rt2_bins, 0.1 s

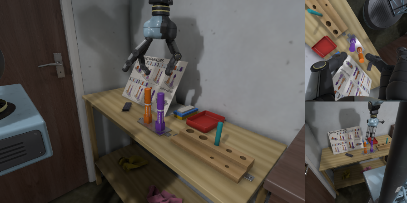R 565 -13 1068, -2 2 -100, -76 65 3, 54, tips 0 -39 176, 30 116 164, 0 39 178, -30 117 163. Camera 134 -455 1179, 63 69 -36, 74 -67 1

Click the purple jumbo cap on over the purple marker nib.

0 122 128 129 128 128 128 156 128 128 128 128 129 127 128 128 128 128 129 128
